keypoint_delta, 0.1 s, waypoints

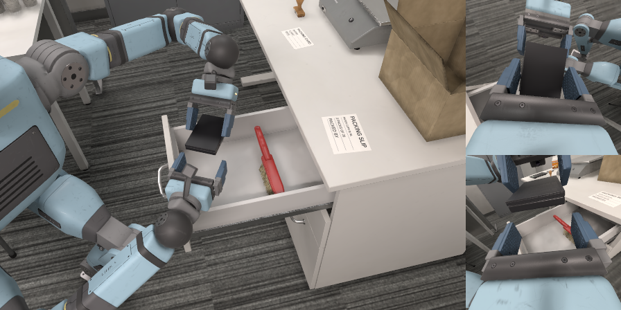R -108 700 579, 29 0 96, 96 0 -29, 90. L -89 639 638, -22 69 -69, -95 0 30, 74. Camera 1001, -4 75 65, 100 5 0

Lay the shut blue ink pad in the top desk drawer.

R488507460497500500498500502 L507503502494500513469500501
